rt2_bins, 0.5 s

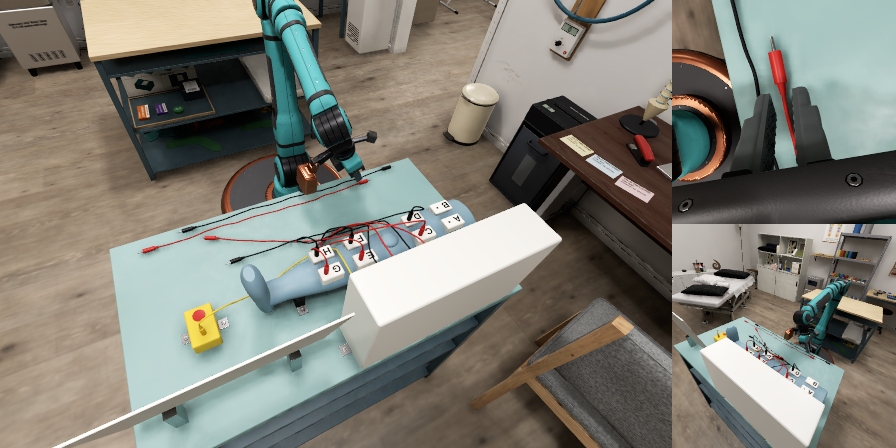R 422 -48 903, 12 41 -90, 95 -30 -1, 14. Base. Camera 900 -668 1651, -40 47 -79, 69 72 7

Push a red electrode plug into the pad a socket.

0 132 146 103 128 128 130 221 128 128 128
